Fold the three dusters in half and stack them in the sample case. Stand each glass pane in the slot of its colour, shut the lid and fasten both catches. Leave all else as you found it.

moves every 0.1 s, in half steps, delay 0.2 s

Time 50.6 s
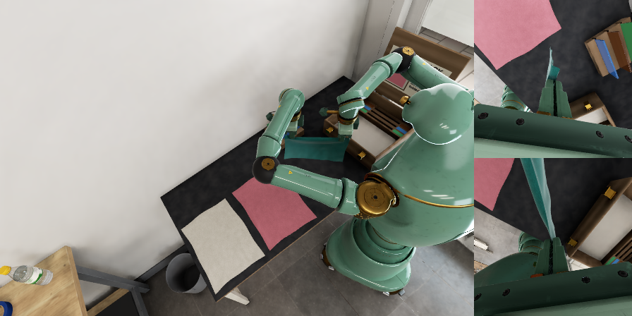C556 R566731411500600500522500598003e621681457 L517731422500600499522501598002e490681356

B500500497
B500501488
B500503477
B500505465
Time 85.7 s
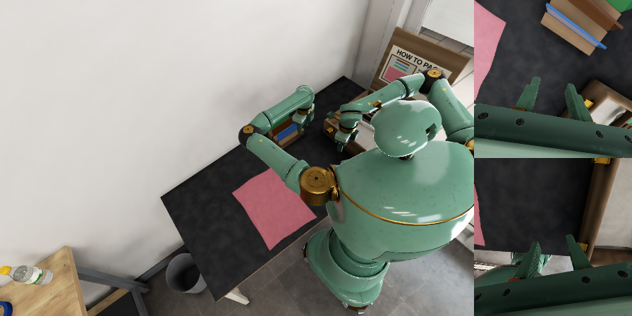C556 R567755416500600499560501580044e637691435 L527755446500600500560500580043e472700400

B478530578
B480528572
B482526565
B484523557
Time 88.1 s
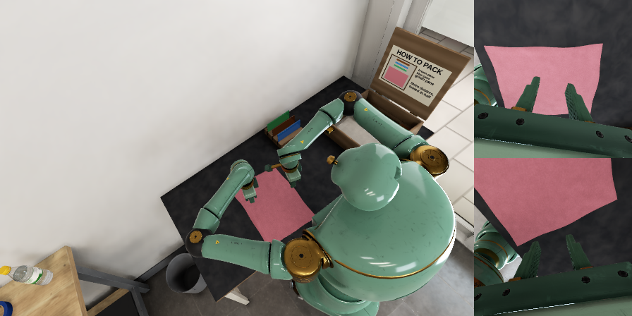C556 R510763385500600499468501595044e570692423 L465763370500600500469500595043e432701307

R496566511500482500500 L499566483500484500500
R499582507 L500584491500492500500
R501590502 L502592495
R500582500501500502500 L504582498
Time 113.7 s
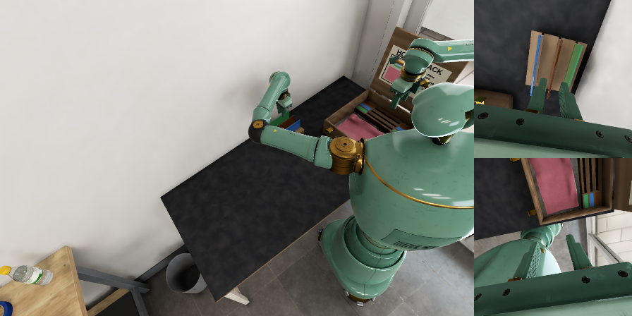C556 R616705427500600500582500557045e687656413 L510757477500600500445500584022e485701410

L498546501
L498544501
L500542500500498500500
L499538498
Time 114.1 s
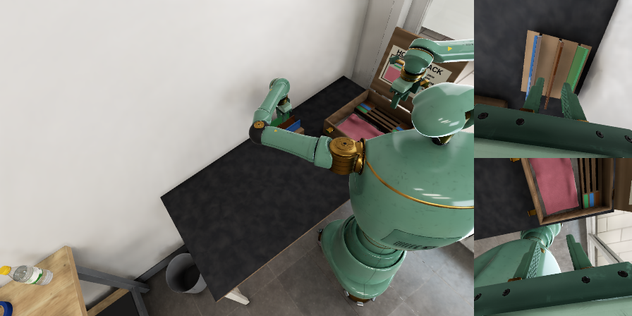C556 R616705427500600500582500557045e687656413 L509767478500600500444500583030e486704410

L499536498
L499528498
L502518499
L502508499
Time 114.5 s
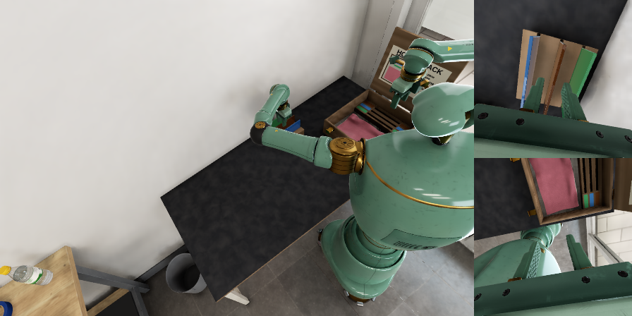C556 R616705427500600500582500557045e687656413 L509775478500600499444500583030e487706411

hold
hold
L499498498500500500470
hold
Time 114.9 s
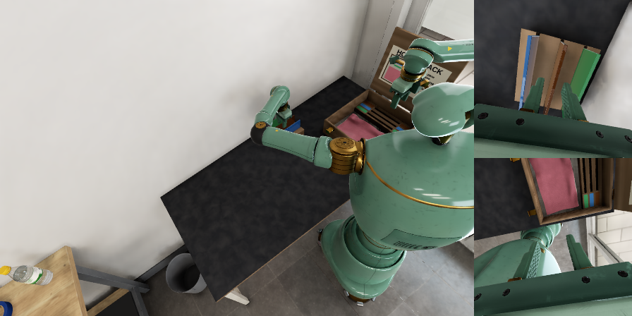C556 R616705427500600500582500557045e687656413 L509777478500600500444500583030e487707411

hold
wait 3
L502494499
L502488499
L502476499
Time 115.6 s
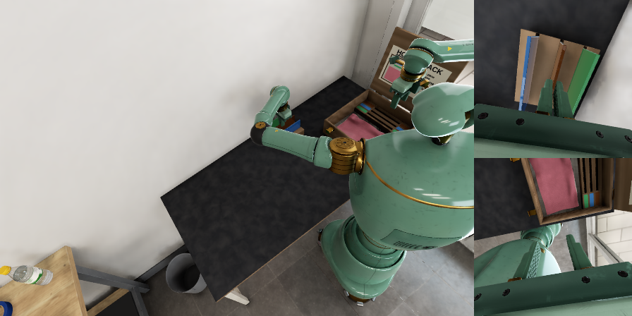C556 R616705427500600500582500557045e687656413 L509777478500600500444500583004e487707411

L500464500
L499452498
L499442498
L500430500
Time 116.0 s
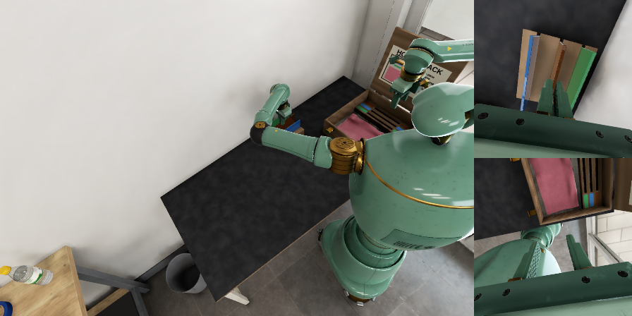C556 R616705427500600500582500557045e687656413 L509773478500600500444500583004e486706411

L503422501
L512422501502504499500
L525428502503510501500
L547446503501518502500
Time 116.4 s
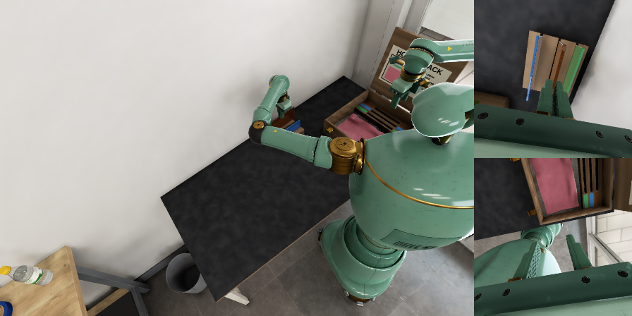C556 R616705427500600500582500557045e687656413 L509759478500600500444500583004e486702410

L570466504500524500500
L589484504502532499500
L601494506502536499500e529498540
L607500505502538499500e536498545
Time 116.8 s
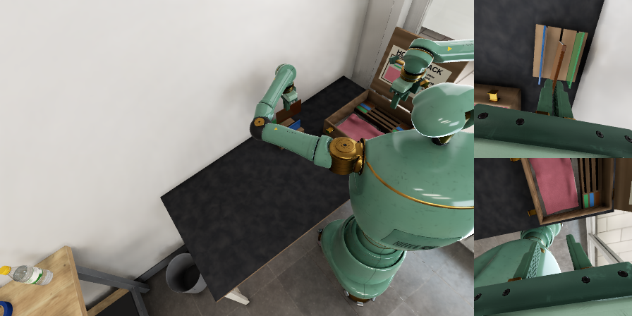C556 R616705427500600500582500557045e687656413 L518748478500600501454499589004e488700414

L607500505502538499500
L607500505503538497500
L607500505503538497500
L610500506504538498500
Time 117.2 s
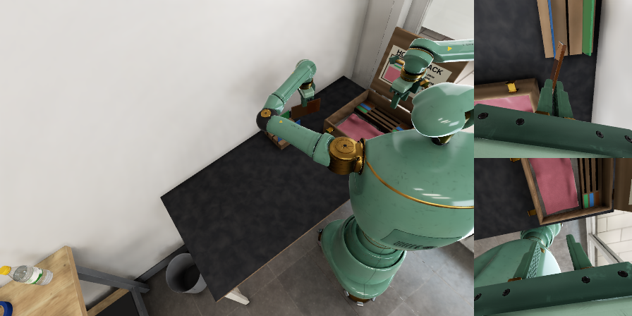C556 R616705427500600500582500557045e687656413 L537747480500600502476498597004e495700424

L610498506502538499500
L607498505502538499500
L607498505504538498500
L606500503504538498500
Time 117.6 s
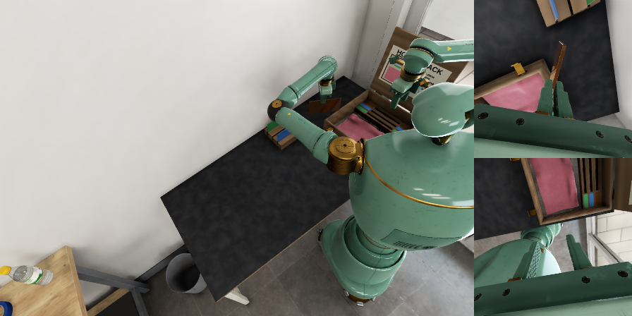C556 R616705427500600500582500557045e687656413 L563748482502600503507497600004e508702435

L607500505504538498500
L607500505504538498500
L607498505504538498500
L607498505504540498500
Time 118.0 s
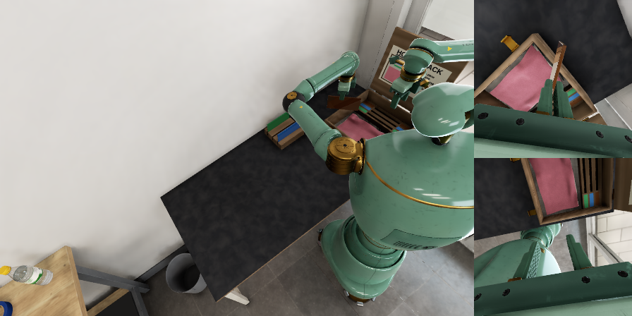C556 R616705427500600500582500557045e687656413 L583748484503600504532495595004e524703444

L605498506504538498500
L607500505504538498500
L607500505504538498500
L605502499504534498500
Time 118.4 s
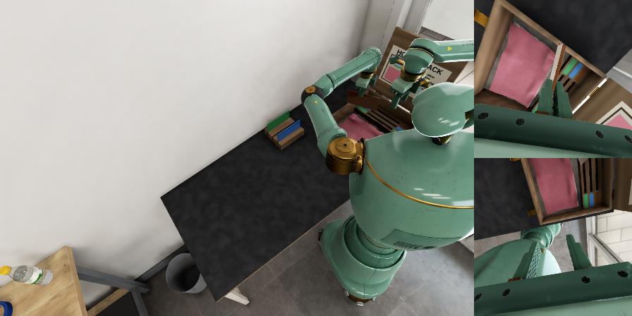C556 R616705427500600500582500557045e687656413 L608748486505600505560493580004e544705449

L599504491504530498500
L587514483504522498500
L569526478501514497500
L545542482
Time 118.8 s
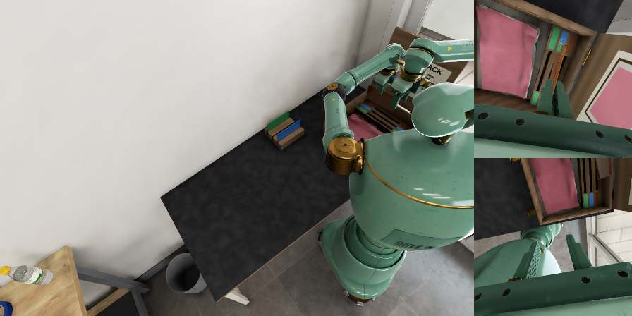C556 R616705427500600500582500557045e687656413 L631749486506600505578492562004e565706448

L526552489
L511556495502500499500
L504550500
L501536502
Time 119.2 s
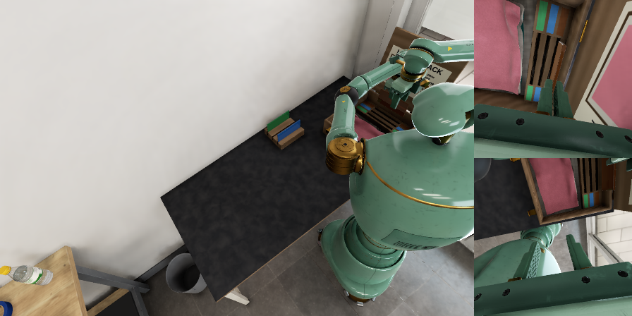C556 R616705427500600500582500557045e687656413 L642758483507600505582492557004e575710446

L498522501
L498508501
hold
hold
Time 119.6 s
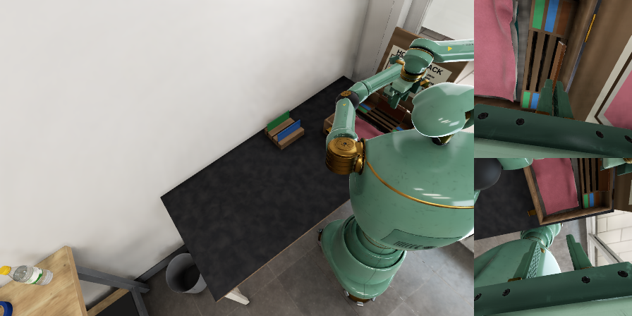C556 R616705427500600500582500557045e687656413 L643766483507600505582491556004e576715445

hold
L500500500497500499500
L498502501495500498500
L497504503494500496500
L495504504494502496500
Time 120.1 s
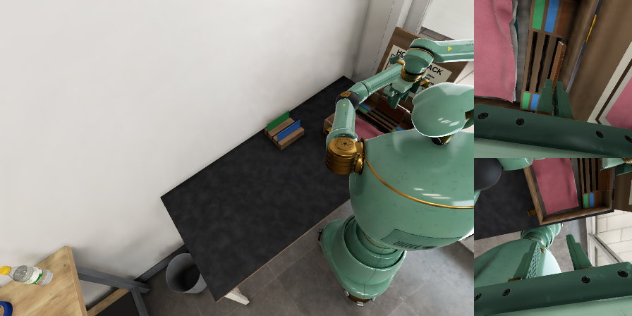C556 R616705427500600500582500557045e687656413 L642767483507600505582491557004e576715444

L495504504494502496500
L495504504494500496500
L497506503494500496500
L499508503
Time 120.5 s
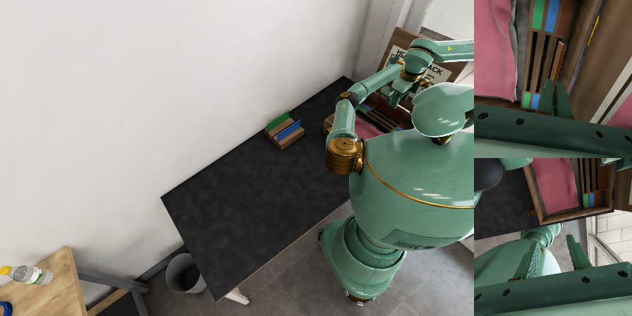C556 R616705427500600500582500557045e687656413 L642768484510600500582492556004e576716444

L500508500
L498506501
L497504503
L494504507
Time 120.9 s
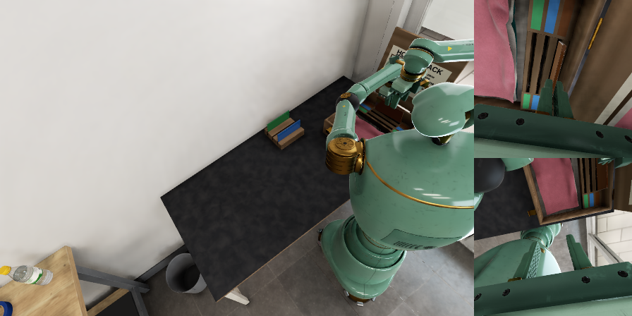C556 R616705427500600500582500557045e687656413 L641770485512599497582492557004e577717444

L496504506
L497506503
L499510503
L499512503
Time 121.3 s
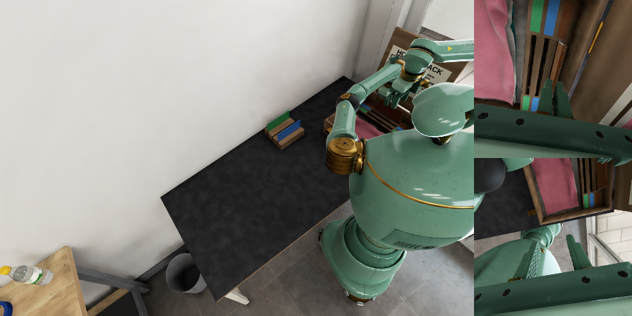C556 R616705427500600500582500557045e687656413 L641771486512599497582492556004e577718444

L501512502
L501510502505500502500
L502510499
L502510499505500502500
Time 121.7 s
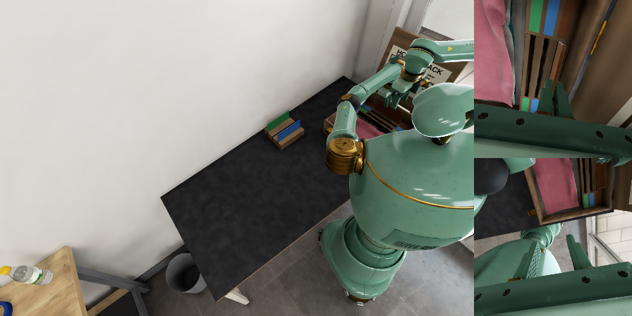C556 R616705427500600500582500557045e687656413 L641774486512599496582492557004e578719443

L502510499504500505500
L502508499504500505500
L504508498505500502500
L503508497505500502500
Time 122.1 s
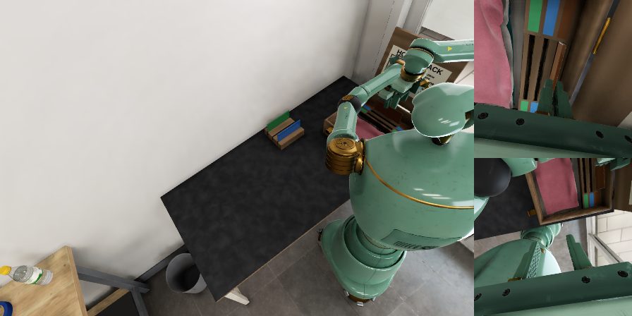C556 R616705427500600500582500557045e687656413 L641776485509600499582493556004e579719442

L503508497505500502500
L505510496503500503500
L503510497
L499498503499500498500
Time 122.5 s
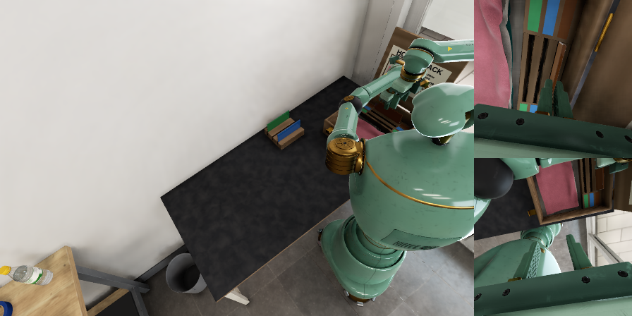C556 R616705426500600500582500557045e687656413 L642777485507600503582493556004e580720442

L495496504
hold
hold
hold
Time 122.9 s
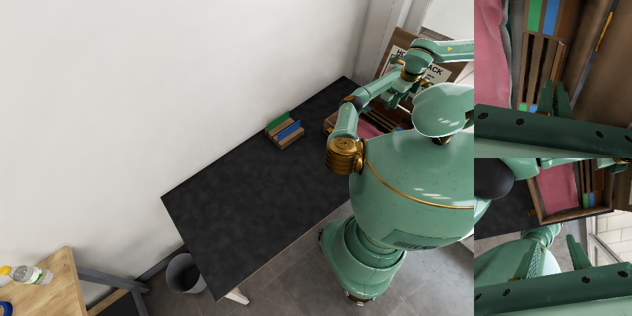C556 R616705427500600500582500557045e687656413 L642777485506600502582493556004e580720442

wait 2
L500500500
L502500499503500501500
L503500497
L503502497503500501500
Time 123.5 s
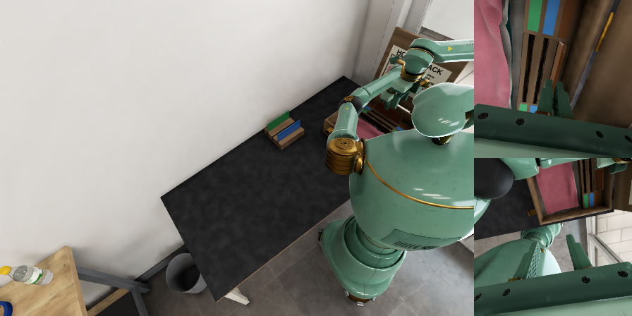C556 R616705427500600500582500557045e687656413 L642778485506600503582493556004e580720442

hold
L501504497
L501506497
L502498499
hold
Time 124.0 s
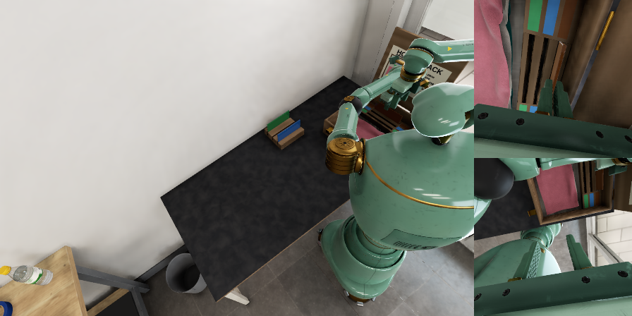C556 R616705427500600500582500557045e687656413 L642778485506600504582493556004e580720442

hold
hold
hold
hold
L501500497500500500510
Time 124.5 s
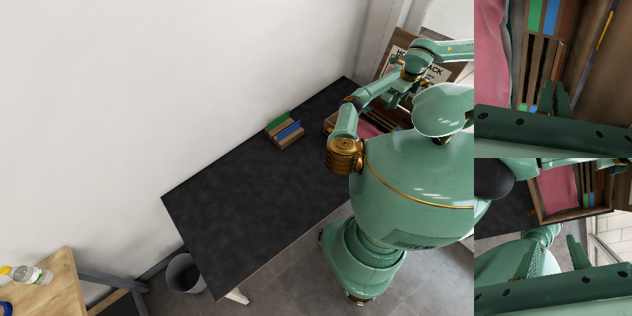C556 R616705427500600500582500557045e687656413 L642778485505600504583494556004e580720442

L501500497500500500505
hold
hold
L500498500501500497507
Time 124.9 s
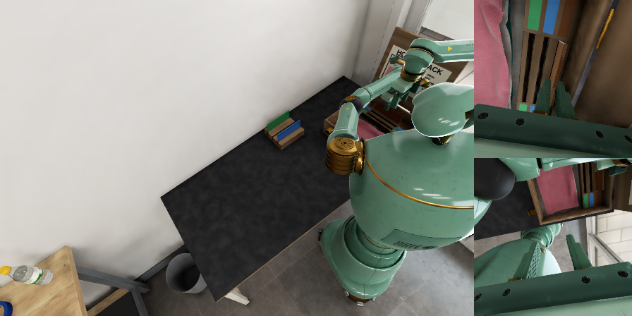C556 R616705427500600500582500557045e687656413 L643778484505600504583494556009e580720442

hold
L500498500500500500500
hold
hold
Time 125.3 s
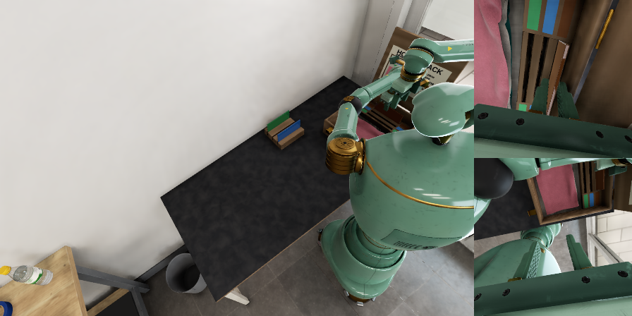C556 R616705427500600500582500557045e687656413 L643778484506600504582493556016e579720442

L499492498
L497480497500500500506
L489464496499498503500
L481454491496496506500
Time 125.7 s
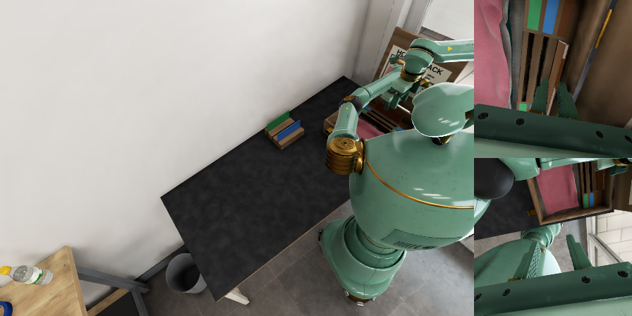C556 R616705427500600500582500557045e687656413 L643777484506600504582493556016e580720442

L464450488494492507500
L444454488494486507500
L423468488495476504500
L407484489496468502503
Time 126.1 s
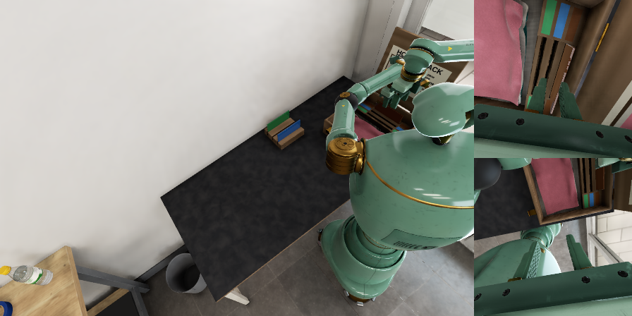C556 R617705427500600500582500557045e687656413 L637767482502600502580497560022e575716444

L397494489496464502500
L394498488498462501500
L394500488498462501500
L394500488496462502500
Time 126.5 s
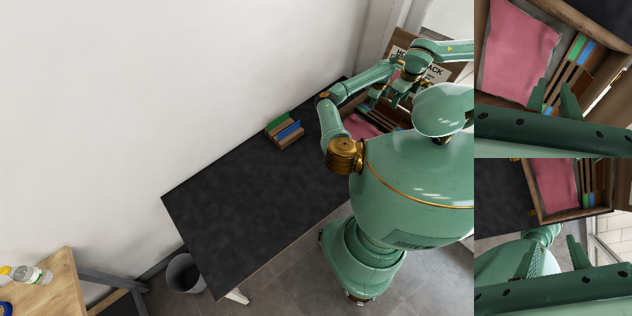C556 R616705427500600500582500557045e687656413 L618764480501600501564499577025e556715448

L396500487496464502500
L394500488499462503500
L394502488498462501500
L395500490498462501503
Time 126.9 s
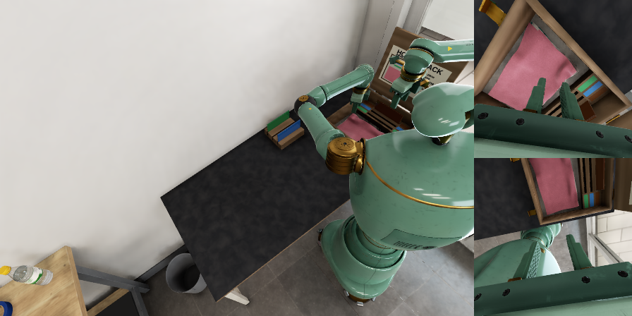C556 R616705427500600500582500557045e687656413 L596764477501600501541499591025e534714446

L394500488498462501500
L394500488498462501500
L397500489498462501500
L395500490498462501500
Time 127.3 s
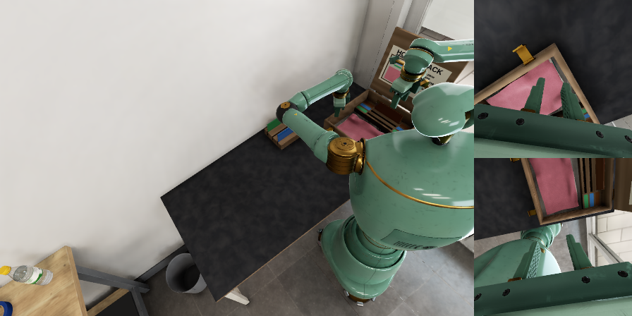C556 R616705427500600500582500557045e687656413 L574764474501600501515499599028e514711438

L397500489498462501500
L394500488498462501500
L394500488498462501500
L397498489498464501503
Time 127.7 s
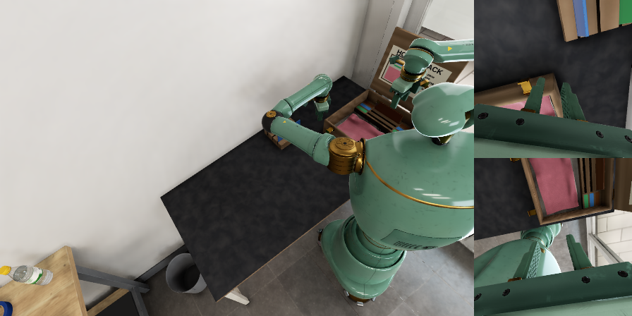C556 R616705427500600500582500557045e687656413 L552764472501600500487500599028e499709426

L397498491501464502500
L399500490501464502500
L408500490498466501500
L423498490498472501503
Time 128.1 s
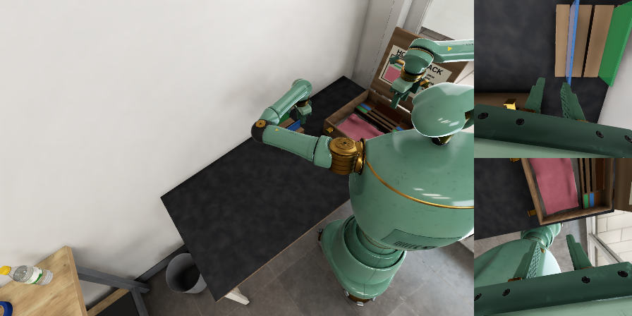C556 R616705427500600500582500557045e687656413 L533764469501600500464500593028e488706413

L447498495500480500503
L465500496500488500500
L484500498
hold
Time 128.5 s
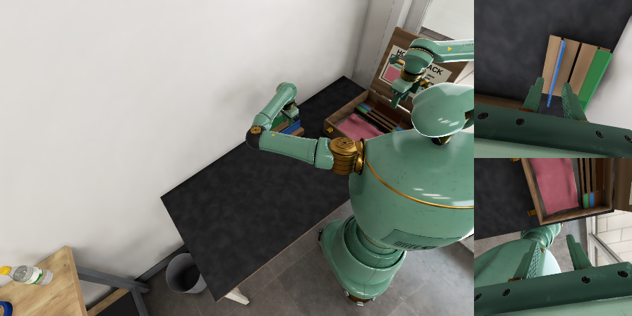C556 R616705427500600500582500557045e687656413 L516764467501600500445500583031e483703404

hold
L502500499
L504510500
L505522502
L505536502
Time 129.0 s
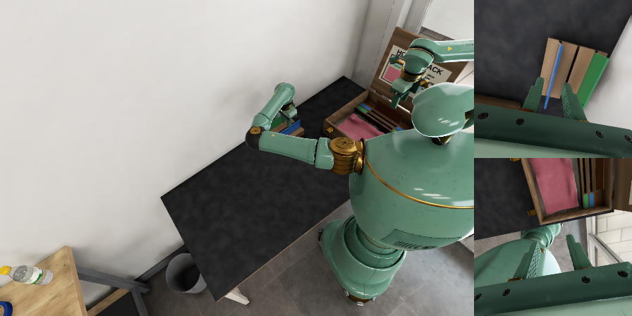C556 R616705427500600500582500557045e687656413 L514764467501600500444501583031e482703403

L507544501
L504544500
L502536499
L502526499
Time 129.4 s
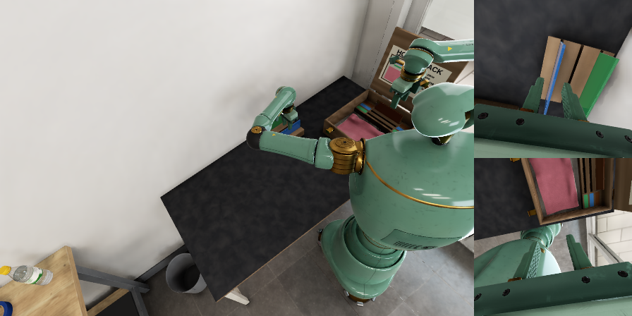C556 R616705427500600500582500557045e687656413 L515771468501600500444501583031e483705405

L502518499
hold
hold
hold
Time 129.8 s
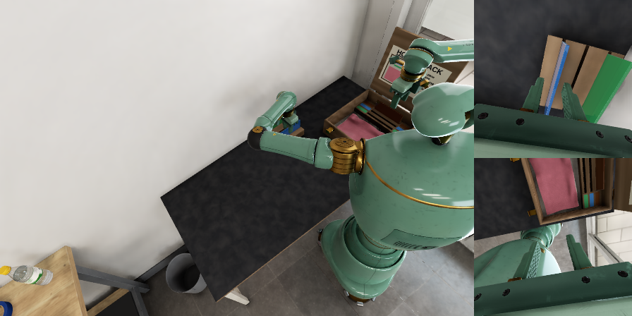C556 R616705427500600500582500557045e687656413 L516777468501600500444501583031e484707406

L499498498500502500469
hold
L500500500
L501500497500500500500
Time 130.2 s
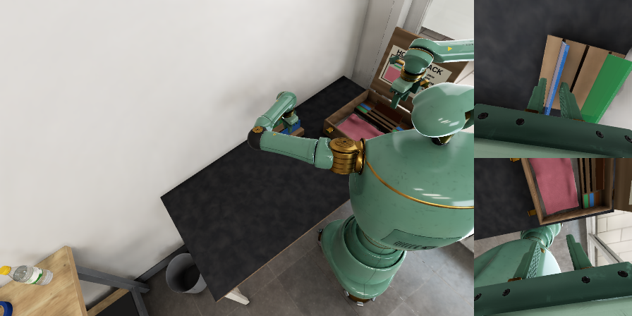C556 R616705427500600500582500557045e687656413 L516778468501600500445501583008e484707406

hold
hold
L503494497
L503488497
L503474497
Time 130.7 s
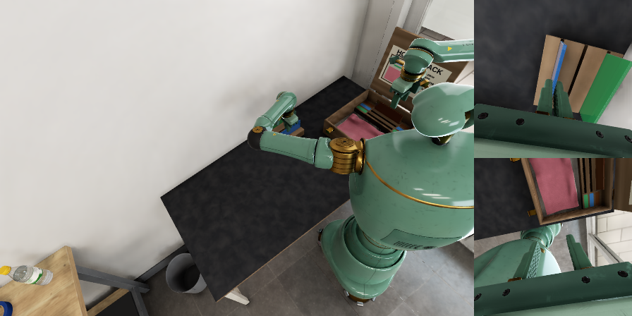C556 R616705427500600500582500557045e687656413 L515778468500600501445499583004e484706406

L503462497
L501446497
L501434497
L504418500
